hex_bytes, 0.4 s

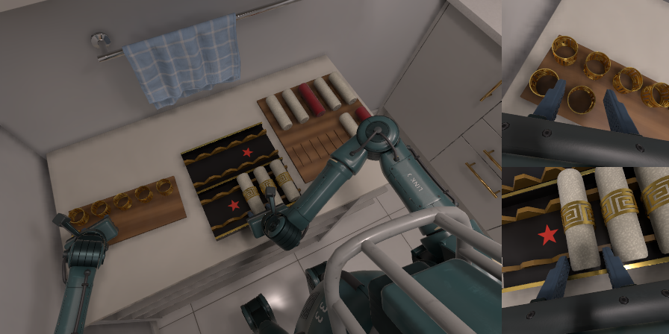R 29 852 273, -24 82 52, 91 1 42, 48. L -427 814 220, -38 77 52, 81 0 58, 55. Base. Camera 893, 0 90 44, 100 0 0

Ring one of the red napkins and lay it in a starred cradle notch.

81D80A7D78008008008F48047F98028058097FF7FC800800800
